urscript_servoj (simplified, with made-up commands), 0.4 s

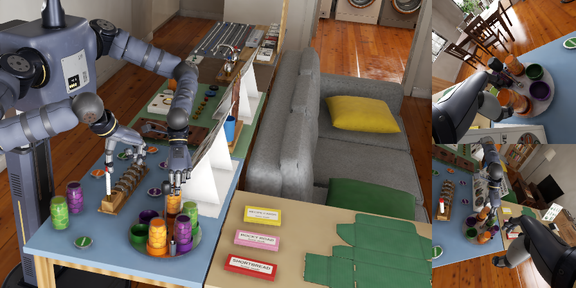R joints 58 72 -43 112 104 -75 -28, 459 -281 342, 0 0 -100, 44 90 0, 67, tips 15 5 124, 24 88 125, 6 87 125, -10 40 66, -22 39 60. L joints 67 26 -89 98 58 -48 17, 493 -40 135, 0 0 -100, -49 87 0, 43, tips 15 -18 124, 24 -76 125, 6 -77 125, -10 -43 56, -22 -42 51. Torso joints 770. Base. Camera 1057 -1274 1034, -29 83 -48, 93 36 7
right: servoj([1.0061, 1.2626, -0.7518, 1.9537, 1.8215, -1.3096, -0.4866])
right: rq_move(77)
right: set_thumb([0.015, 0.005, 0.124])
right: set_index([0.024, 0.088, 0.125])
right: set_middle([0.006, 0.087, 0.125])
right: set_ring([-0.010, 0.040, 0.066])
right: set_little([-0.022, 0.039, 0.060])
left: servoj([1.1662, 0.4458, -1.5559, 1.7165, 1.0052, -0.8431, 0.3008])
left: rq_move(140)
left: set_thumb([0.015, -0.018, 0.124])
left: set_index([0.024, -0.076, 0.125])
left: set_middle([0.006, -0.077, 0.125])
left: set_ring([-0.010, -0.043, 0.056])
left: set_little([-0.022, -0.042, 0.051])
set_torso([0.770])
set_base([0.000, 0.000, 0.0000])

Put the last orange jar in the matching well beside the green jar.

right: servoj([1.0057, 1.2636, -0.7516, 1.9552, 1.8215, -1.3090, -0.4859])
right: set_middle([0.006, 0.088, 0.125])
right: set_little([-0.021, 0.039, 0.059])
left: servoj([1.1241, 0.4634, -1.5596, 1.7141, 0.9662, -0.7910, 0.2970])
left: rq_move(179)
left: set_thumb([0.016, -0.032, 0.122])
left: set_index([0.023, -0.068, 0.124])
left: set_middle([0.006, -0.069, 0.124])
left: set_ring([-0.010, -0.042, 0.056])
left: set_little([-0.021, -0.041, 0.052])
set_base([0.000, 0.000, -0.0001])
